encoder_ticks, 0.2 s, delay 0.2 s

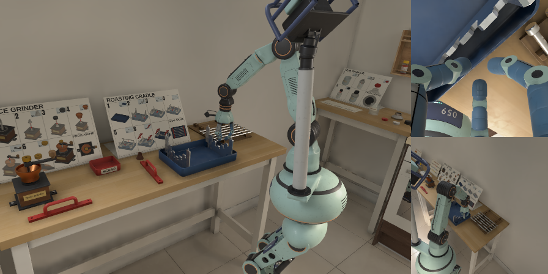R joints -1 8 123 -1 40 97, 375 5 990, 2 -1 -100, -9 -100 1, 22, tips 0 -19 146, 16 10 146, -16 9 146. Torso joints 281. Base. Camera -305 1291 1604, 48 -79 -39, -84 -54 6
2037,2144,3446,2037,2507,3153,22,0,-19,146,16,10,146,-16,9,146,281,0,0,2048

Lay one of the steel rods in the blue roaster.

2108,2146,3429,2056,2521,2866,22,0,-19,146,16,9,147,-15,9,146,281,0,0,2048
